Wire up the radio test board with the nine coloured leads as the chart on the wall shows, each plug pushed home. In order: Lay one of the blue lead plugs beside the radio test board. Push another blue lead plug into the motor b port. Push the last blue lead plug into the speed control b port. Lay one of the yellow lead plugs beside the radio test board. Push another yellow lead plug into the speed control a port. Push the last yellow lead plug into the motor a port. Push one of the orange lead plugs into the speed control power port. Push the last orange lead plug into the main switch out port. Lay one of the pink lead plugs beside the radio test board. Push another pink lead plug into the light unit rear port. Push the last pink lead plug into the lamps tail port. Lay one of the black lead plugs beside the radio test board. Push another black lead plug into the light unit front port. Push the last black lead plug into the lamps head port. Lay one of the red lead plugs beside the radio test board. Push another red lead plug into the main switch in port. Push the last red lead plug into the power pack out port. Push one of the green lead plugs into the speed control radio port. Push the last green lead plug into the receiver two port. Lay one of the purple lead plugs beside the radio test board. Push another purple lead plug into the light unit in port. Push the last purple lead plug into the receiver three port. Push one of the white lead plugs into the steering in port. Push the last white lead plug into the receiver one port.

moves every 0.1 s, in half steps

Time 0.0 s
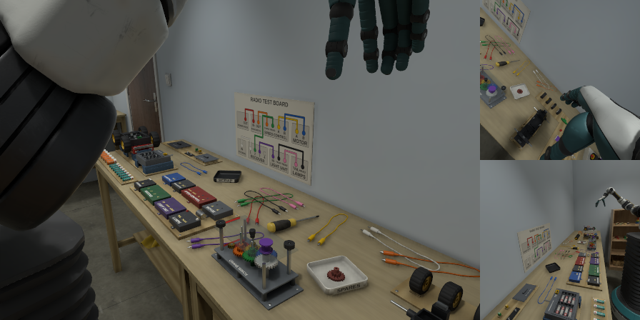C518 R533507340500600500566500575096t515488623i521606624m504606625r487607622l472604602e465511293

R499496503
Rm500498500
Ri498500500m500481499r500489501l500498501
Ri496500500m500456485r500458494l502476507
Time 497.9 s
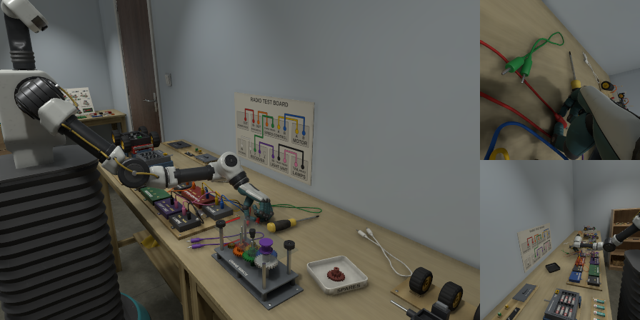C518 R511637487495593463599499485002t517534606i519560608m506543574r490540566l478539559e411589489

R496500502i500495500
Rt501502498i501496498m500500499r500500499
Rt502512492i503487492m501500497r500500497l501500498
Rt503522486i505479486
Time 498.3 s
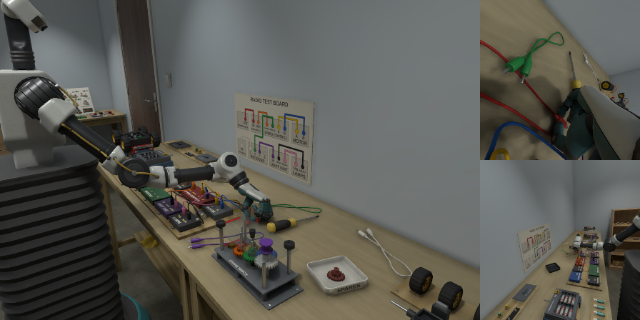C518 R511637487495593463599499485000t518535605i520557607m506543572r490540564l479539558e411589489

Rt503523485i504478485m500500497r500500497l501501497
Rm500500497r500500497
Rt504523486i505478484m500500497r500500497l500500498
R497496499m500500497r500500497l500500498
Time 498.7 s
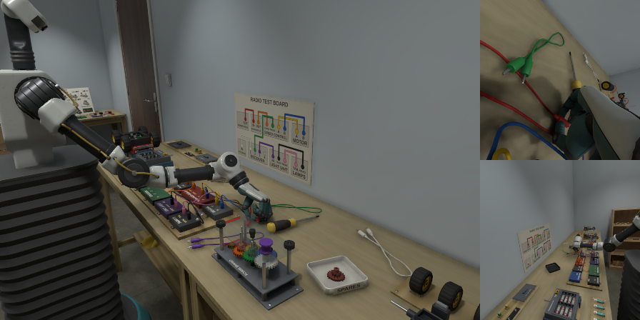C518 R511637487495593463599499485000t517537605i519557607m506543569r490540561l479540555e411589489

R497492499t504523485m500500497r500500497l500500498
R497484499
R497476499t504520488i505480486m500500497r500501497l500501498
R496466500t503516491i503483489m500500497l500501498
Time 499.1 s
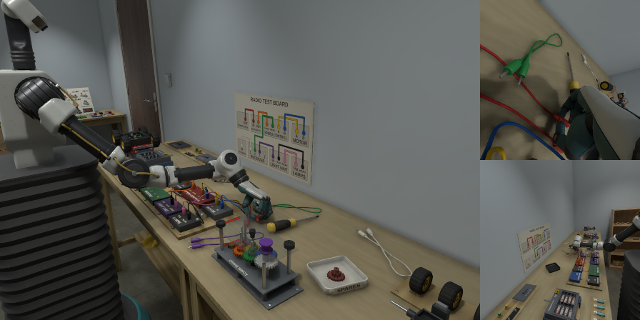C518 R511635487495593463599500485000t516537605i518557608m506543565r490541558l479541553e411589488

R496460500t503511494i503487492m500500497r500501497l500501498
R496470500t502510495i502488493m500501498l500501498
R498486501r499501499
hold
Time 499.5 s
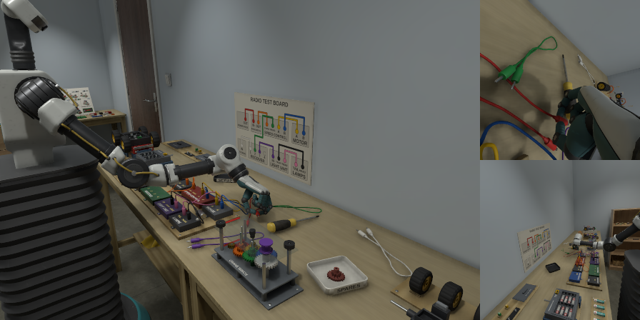C518 R511631487495593463599500485000t516536605i523556608m506544562r490542555l478542551e411589488

hold
hold
Rt504511495m500501500r500502500
R496476500498498496500
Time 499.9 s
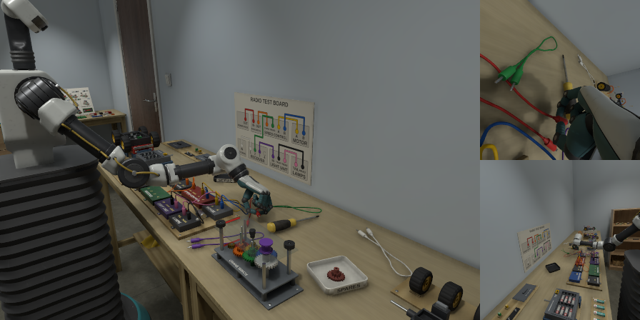C518 R511631487495593463599499485000t516537605i523556608m506545562r490543556l478542550e411589488

R496444500495496494500
R496408500491494491500
R495380503488494488500
R495364503486494485500
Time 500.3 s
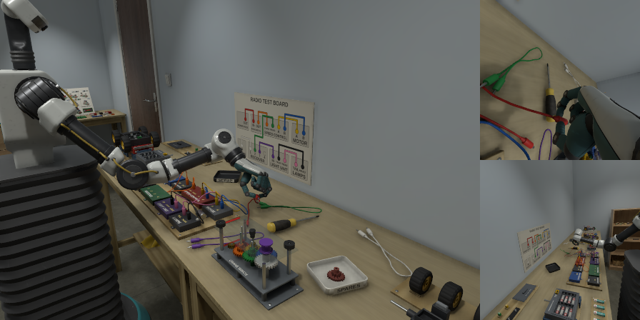C518 R510612487503590457599491489000t516537605i523556608m506545562r490543556l478542550e411590486

R495356503485494483500t505514493i499486491
R494354501485496483500t505516491i499484489
R493354503488498484500t505519489i501481487
R495352503488500484500t504519489i504482489
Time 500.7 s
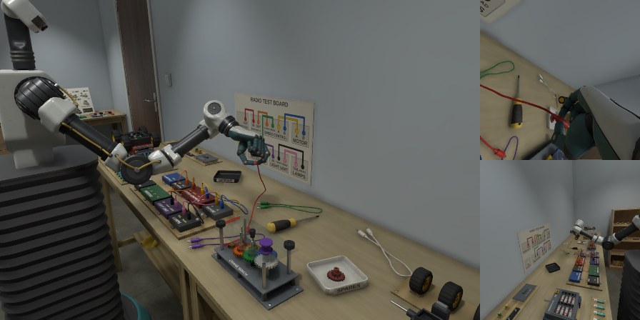C518 R510583487515585449597479493000t518536606i519557608m506545562r490543556l478542550e414586488

R495354503489500485500t503514492i503486492
R495352503490500485500t502512494i502489493
R494352501493500486500
R494354501495496489500
